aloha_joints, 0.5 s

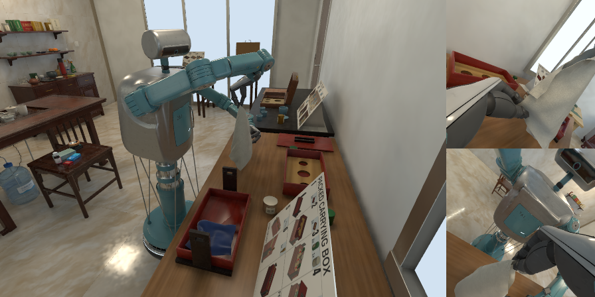R joints 123 5 -106 57 151 -110 -114, 447 -40 347, 1 0 -100, -99 16 -1, 0, tips 10 39 125, 20 44 123, 2 49 126. L joints 49 42 -64 94 138 -26 -5, 479 27 138, -33 -92 -22, -94 33 1, 0, tips 15 -44 125, 26 -49 125, 5 -48 126. Torso joints 279. Base. Camera 661 -1033 664, -25 85 -47, 96 27 -3
[0.850, 0.737, -1.115, 1.641, 2.402, -0.451, -0.083, 0.00, 0.015, -0.044, 0.125, 0.026, -0.049, 0.125, 0.005, -0.048, 0.126, 2.150, 0.081, -1.844, 0.993, 2.631, -1.922, -1.996, 0.00, 0.010, 0.039, 0.125, 0.020, 0.044, 0.123, 0.002, 0.049, 0.126, 0.279, 0.000, 0.000, 0.000]

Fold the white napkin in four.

[0.909, 0.820, -1.179, 1.746, 2.361, -0.379, 0.013, 0.00, 0.018, -0.068, 0.116, 0.019, -0.035, 0.119, 0.005, -0.041, 0.121, 2.108, 0.289, -1.701, 1.236, 2.576, -1.666, -1.529, 0.00, 0.017, 0.062, 0.116, 0.019, 0.034, 0.118, 0.005, 0.041, 0.122, 0.278, 0.000, 0.000, 0.000]
